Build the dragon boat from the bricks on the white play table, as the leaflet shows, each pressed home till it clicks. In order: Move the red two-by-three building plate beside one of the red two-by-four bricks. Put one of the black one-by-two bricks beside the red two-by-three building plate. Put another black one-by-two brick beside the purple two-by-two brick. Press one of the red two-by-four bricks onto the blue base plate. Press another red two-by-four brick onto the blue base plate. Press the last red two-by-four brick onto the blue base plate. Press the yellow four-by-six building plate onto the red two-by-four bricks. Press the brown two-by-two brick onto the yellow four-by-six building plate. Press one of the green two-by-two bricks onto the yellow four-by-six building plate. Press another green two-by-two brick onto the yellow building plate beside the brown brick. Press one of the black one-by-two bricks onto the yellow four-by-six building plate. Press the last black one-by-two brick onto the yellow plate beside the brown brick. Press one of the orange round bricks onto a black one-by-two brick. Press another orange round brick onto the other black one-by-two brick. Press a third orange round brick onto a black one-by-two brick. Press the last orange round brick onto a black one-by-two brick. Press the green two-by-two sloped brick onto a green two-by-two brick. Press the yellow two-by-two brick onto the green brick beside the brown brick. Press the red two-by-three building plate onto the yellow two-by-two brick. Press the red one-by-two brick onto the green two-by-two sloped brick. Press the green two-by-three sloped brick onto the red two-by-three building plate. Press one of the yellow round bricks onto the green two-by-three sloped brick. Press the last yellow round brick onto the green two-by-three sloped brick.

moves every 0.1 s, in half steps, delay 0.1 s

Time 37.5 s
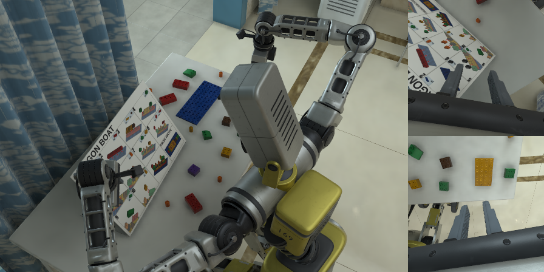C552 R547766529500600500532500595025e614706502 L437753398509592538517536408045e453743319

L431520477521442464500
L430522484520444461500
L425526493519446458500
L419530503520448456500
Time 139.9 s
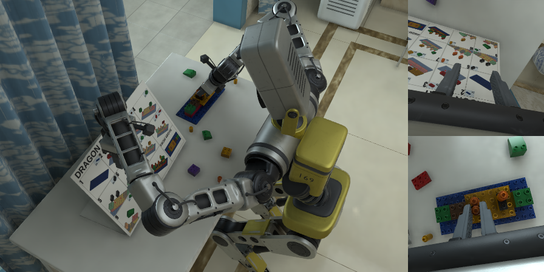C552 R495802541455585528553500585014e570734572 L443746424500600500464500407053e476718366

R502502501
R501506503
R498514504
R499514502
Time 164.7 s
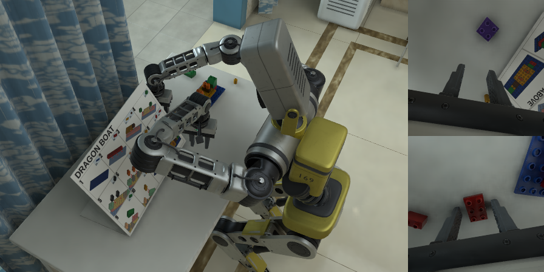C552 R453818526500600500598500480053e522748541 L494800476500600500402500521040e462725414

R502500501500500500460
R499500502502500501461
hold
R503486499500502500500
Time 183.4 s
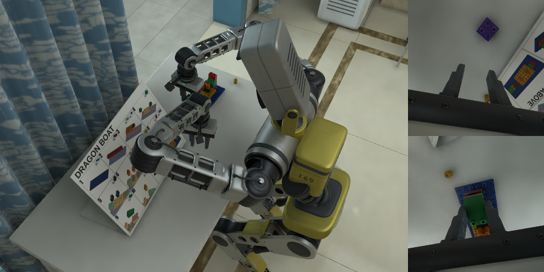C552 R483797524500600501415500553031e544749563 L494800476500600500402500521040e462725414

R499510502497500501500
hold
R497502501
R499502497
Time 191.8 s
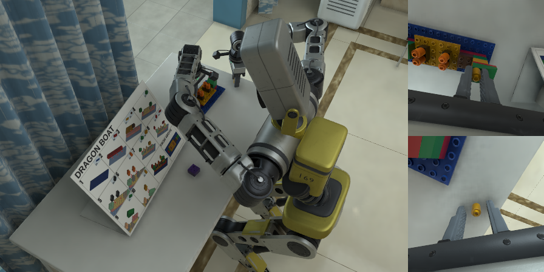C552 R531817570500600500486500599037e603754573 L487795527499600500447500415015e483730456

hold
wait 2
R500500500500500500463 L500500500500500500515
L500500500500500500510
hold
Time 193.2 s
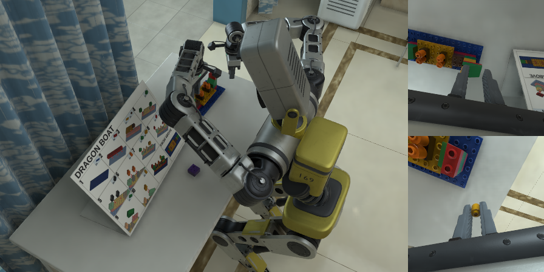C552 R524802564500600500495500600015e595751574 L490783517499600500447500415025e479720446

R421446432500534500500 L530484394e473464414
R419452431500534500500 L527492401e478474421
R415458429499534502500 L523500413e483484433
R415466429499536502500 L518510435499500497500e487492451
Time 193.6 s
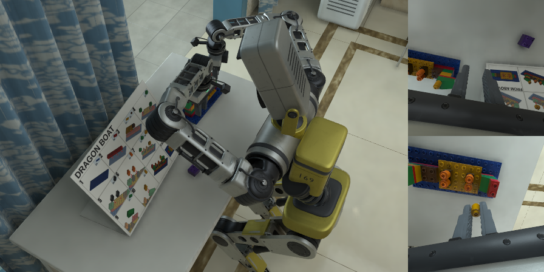C552 R507789550501600500520499598015e574746574 L496779495499600501447500415025e473711427

R415476429500536500500 L512522459
R421496434500532500500 L507522479
R436520446499526502500 L502512492
R456538464499518502500
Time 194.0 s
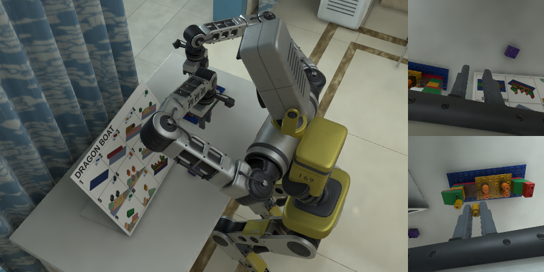C552 R487785533501600500547499588015e548742565 L499783484500600501447500415025e471711420

R478546482499510502500 L500500500
R493536496
R500518500
hold
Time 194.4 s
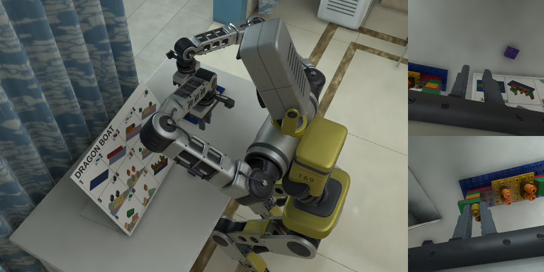C552 R483792529500600500553500585015e546745564 L499783484500600500447500415025e471711420

hold
hold
R503502499
R505504498500502500500
R505506498
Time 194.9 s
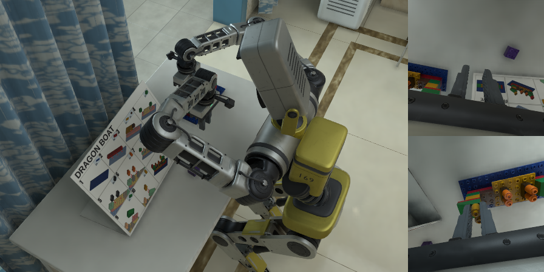C552 R483793529500600500552500585015e546746564 L499783484500600500447500415025e471711420

R505506498
hold
R502502501
R499502502
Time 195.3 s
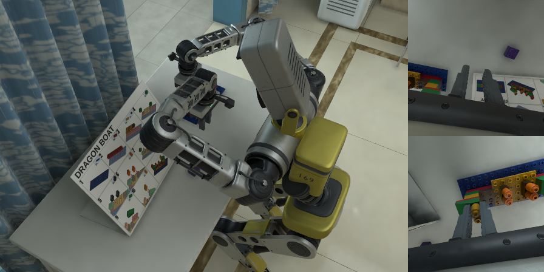C552 R484794529500600500553500585015e547746565 L499783484500600500447500415025e471711420

R497502501
R499502497
hold
R501508498
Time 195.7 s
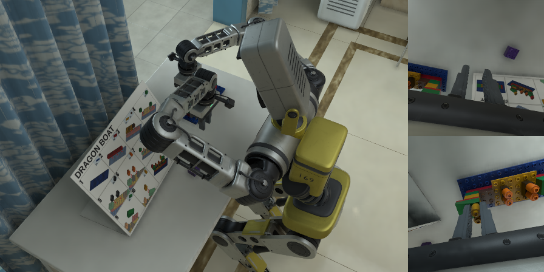C552 R484794529500600500553500585015e546746565 L499783484500600500447500415025e471711420

R500514500
R500508500
R500502500
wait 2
R500500500498500499540 L500500500500500500540
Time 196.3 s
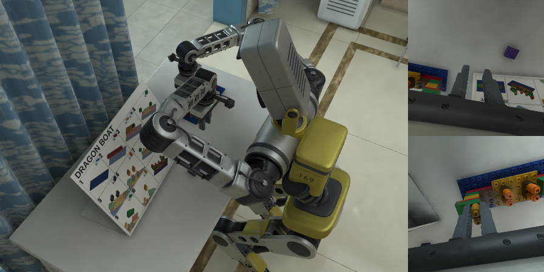C552 R484795529500600500553500585015e546747565 L499783484500600500447500415025e471711420

R500500500498500499540 L500500500500500500540
R500500500500500500538 L500500500500500500540
L500500500500500500519
hold
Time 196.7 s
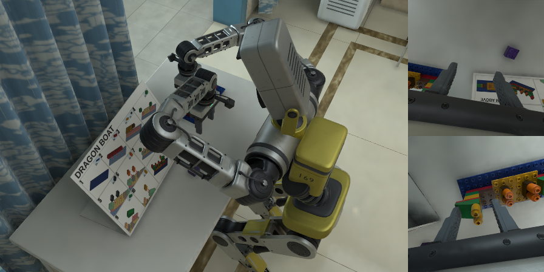C552 R484795529500600499553500585069e546747565 L499783484500600500447500415077e471711420

hold
R500484500
R500454500
R500422500
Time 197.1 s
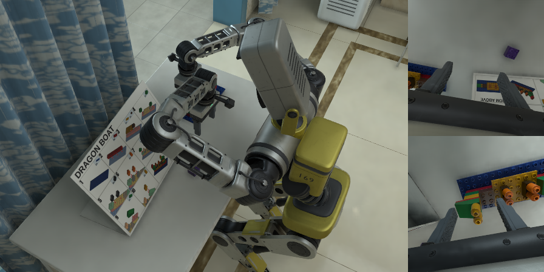C552 R484793529500600499553500585070e546745564 L499783484500600500447500415079e471711420

R500400500
R500394500e498434486
R500400500e503422481
R500416500e506428480
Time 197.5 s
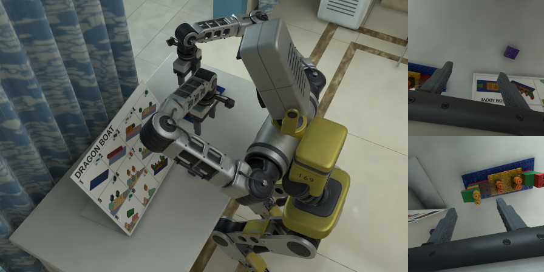C552 R484771529500600499553501585070e546731561 L499783484500600500447500415079e471711420

R500440500e507444483
R500466500e504466488
R500488500
hold
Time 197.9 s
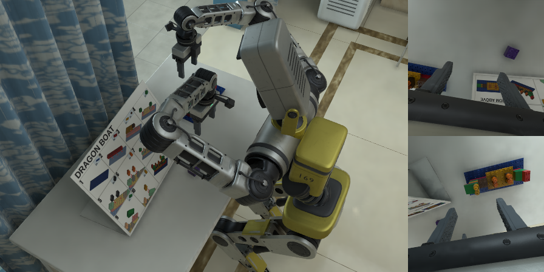C552 R484760529500600500553500585070e547724559 L499783484500600500447500415079e471711420

hold
hold
hold
hold
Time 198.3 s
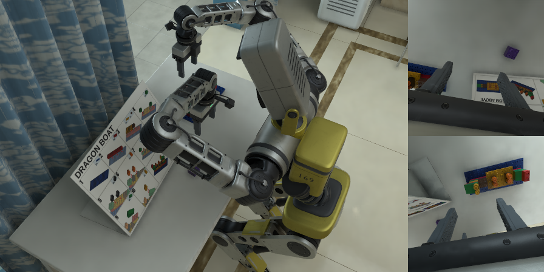C552 R484760529500600499553500585070e547724559 L499783484500600500447500415079e471711420

hold
hold
hold
hold
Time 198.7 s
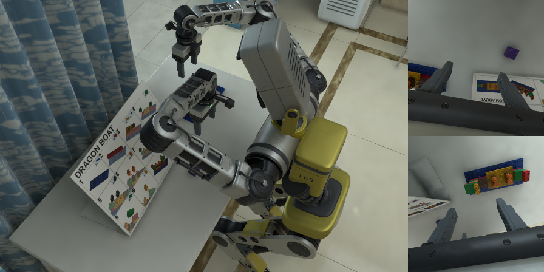C552 R484760529500600499553500585070e547724559 L499783484500600500447500415079e471711420

done
